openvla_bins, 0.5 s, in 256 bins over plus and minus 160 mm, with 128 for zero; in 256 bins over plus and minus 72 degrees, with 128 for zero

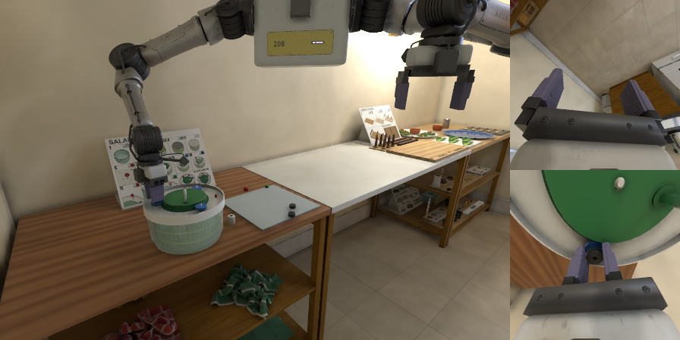R -304 78 832, 1 95 32, 67 23 -70, 25. L 348 -134 545, 1 95 32, 98 4 -17, 94. Base. Camera 498, -1 -95 -32

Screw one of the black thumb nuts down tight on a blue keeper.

128 128 128 129 227 161 1 128 128 128 128 128 128 255 128 128 128
